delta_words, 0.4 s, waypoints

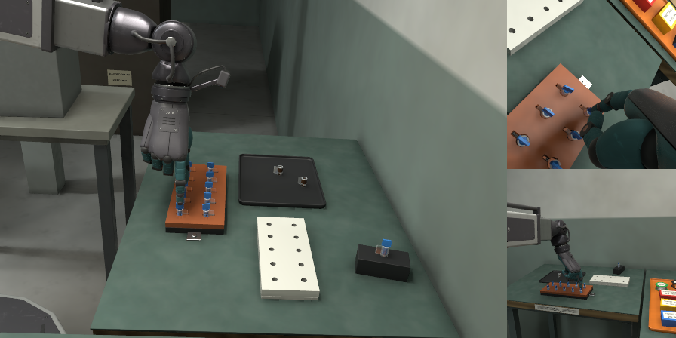R -114 424 780, -7 92 38, 2 38 -92, 0, tips 33 78 94, 29 110 115, 5 29 74, -8 26 68, -19 28 64. Base. Camera 495, 3 46 89, 100 -7 0

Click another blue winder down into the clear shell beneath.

R left 1 down 12 away 2 tipaway 0t500500499i499499501m500500501r500500500l501500500 B500500500
